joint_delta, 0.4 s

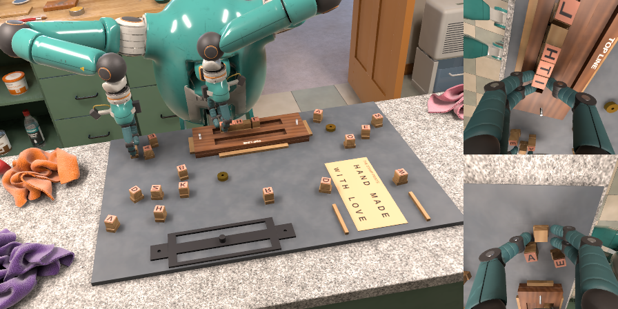R joints 122 93 -90 132 102 -80 -121, 389 -258 905, 0 0 -100, -100 -7 0, 30, tips 0 -24 145, 12 23 146, -12 23 147. L joints 140 43 -96 117 -69 70 112, 363 -4 914, -1 2 -100, 96 27 0, 14, tips 0 16 145, 12 -17 146, -12 -14 145. Torso joints 391. Base. Camera 1439 -65 1605, -80 6 -60, 14 99 -9

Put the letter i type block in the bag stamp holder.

R497498499500497501499490t500505500i500495500m500495500 L500500499501499499501501t500501500i500498500m500499500 B500500500
